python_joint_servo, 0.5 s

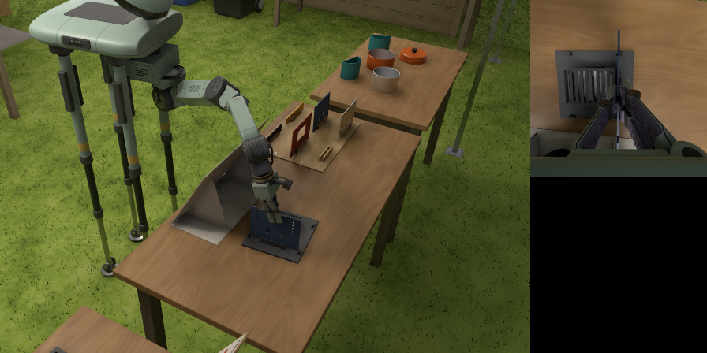R joints 24 117 131 44 57 76 -54, 814 -445 128, 30 -1 -96, -7 -100 -2, 3. Torso joints 609. Base. Camera 1127 -1596 1183, -24 76 -60, 95 32 3
arm.servo_j([0.419, 2.042, 2.280, 0.762, 0.995, 1.328, -0.936])
arm.gripper.move(0.003)
torso.move(0.609)
base.move(0.000, 0.000, 0.000)

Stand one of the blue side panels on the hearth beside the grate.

arm.servo_j([0.407, 2.030, 2.257, 0.778, 1.020, 1.320, -0.950])
arm.gripper.move(0.000)
